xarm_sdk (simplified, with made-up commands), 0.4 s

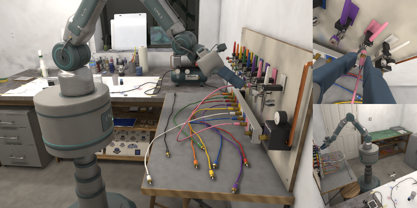R 727 -160 1107, 80 -22 -56, -4 -95 31, 22. Base. Camera 545 -966 1363, -14 91 -38, 99 13 -4
arm.set_servo_cartesian([727.2, -159.7, 1106.9, 150.7, -50.2, 20.9])
arm.set_gripper_position(203)
base.move(0.0, 0.0, 0.0)

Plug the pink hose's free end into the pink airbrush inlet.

arm.set_servo_cartesian([713.4, -162.9, 1126.5, 150.5, -50.3, 19.8])
base.move(0.1, 0.0, 0.0)
